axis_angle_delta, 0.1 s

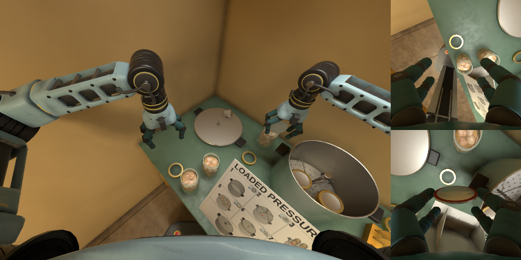R 452 -315 251, 0 0 -100, -34 -94 0, 65, tips 18 -41 131, 19 40 131, -19 36 131, -19 -36 131. L 386 95 306, 0 0 -100, 38 -93 0, 77, tips 19 47 131, 19 -46 131, -19 -47 131, -19 47 131. Base. Head 0 53. Camera 127 -1 683, 60 0 -80, 0 -100 0

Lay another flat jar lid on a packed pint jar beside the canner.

right position: 2.2 -0.5 -0.2; rotation: 0.00 0.00 -1.00 17.5; gripper: 5.0; thumb: 0.0 0.3 0.0; index: 0.0 -0.3 0.0; middle: 0.0 0.0 0.0; ring: 0.0 0.0 0.0
left position: 0.0 0.0 -5.6; rotation: 0.02 0.03 1.00 2.0; gripper: 7.7; thumb: 0.0 0.0 0.0; index: 0.0 0.0 0.0; middle: 0.0 0.0 0.0; ring: 0.0 0.0 0.0
base: 0.0 0.0 0.0
head: -0.1 0.0
